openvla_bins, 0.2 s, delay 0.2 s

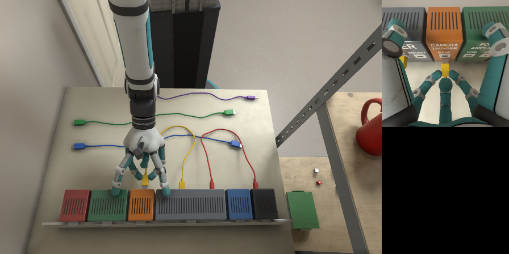R -127 136 693, -4 94 35, -62 -30 73, 80, tips 0 -108 135, 98 -31 137, 10 10 146, 13 -17 93, -13 -6 146. Base. Camera 756, 6 -43 -90

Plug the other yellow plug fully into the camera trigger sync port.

128 132 126 128 128 128 104 128 128 128 128 128 128 128 128 128 128 128 128 128 128 128 128 128 128
